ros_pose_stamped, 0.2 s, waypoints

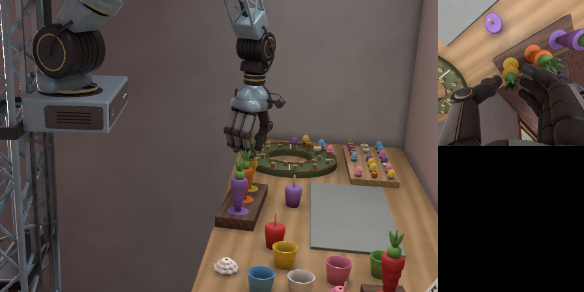R 536 85 159, 0 0 -100, -71 -70 0, 36, tips 0 -30 176, 30 28 178, 0 29 178, -30 28 178. Base. Camera 416 -1494 636, 2 96 -29, 100 -1 3
pose: {position: {x: 0.5365, y: 0.0850, z: 0.1593}, orientation: {x: 0.923, y: -0.384, z: 0.001, w: 0.000}}
gripper: {position: 0.0359}
thumb: {thumb_x: 0.0000, thumb_y: -0.0305, thumb_z: 0.1759}
index: {index_x: 0.0303, index_y: 0.0282, index_z: 0.1779}
middle: {middle_x: 0.0000, middle_y: 0.0287, middle_z: 0.1779}
ring: {ring_x: -0.0303, ring_y: 0.0283, ring_z: 0.1781}
base: {forward: 0.0000, left: 0.0000, turn_left: 0.000}

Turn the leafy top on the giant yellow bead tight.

pose: {position: {x: 0.5365, y: 0.0851, z: 0.1492}, orientation: {x: 0.923, y: -0.386, z: 0.001, w: 0.000}}
gripper: {position: 0.0269}
thumb: {thumb_x: 0.0000, thumb_y: -0.0255, thumb_z: 0.1759}
index: {index_x: 0.0303, index_y: 0.0232, index_z: 0.1779}
middle: {middle_x: 0.0000, middle_y: 0.0227, middle_z: 0.1779}
ring: {ring_x: -0.0303, ring_y: 0.0233, ring_z: 0.1781}
